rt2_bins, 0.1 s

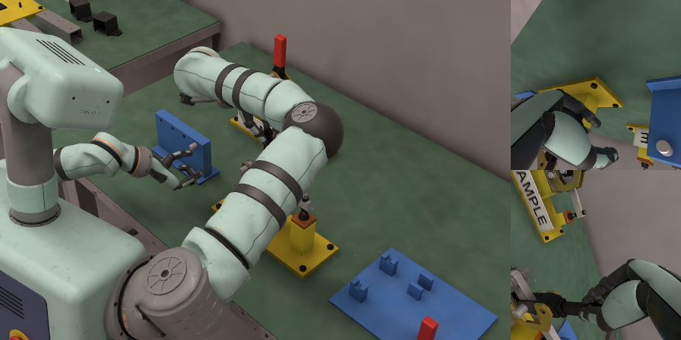R 536 -75 240, -6 -47 -88, 98 -20 3, 2, tips 13 30 104, 19 44 106, 5 44 105. L 515 96 106, 98 -17 -8, 18 73 66, 20, tips 13 -17 105, 13 -62 105, 5 -37 62. Base. Camera -344 -616 1034, 64 41 -65, 55 -84 1

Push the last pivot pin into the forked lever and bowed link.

0 128 128 128 128 128 128 255 128 128 128 128 128 128 128 128 128 133 140 126 138 126 129 191 128 128 128 128 128 128 128 128 128 128 128 128
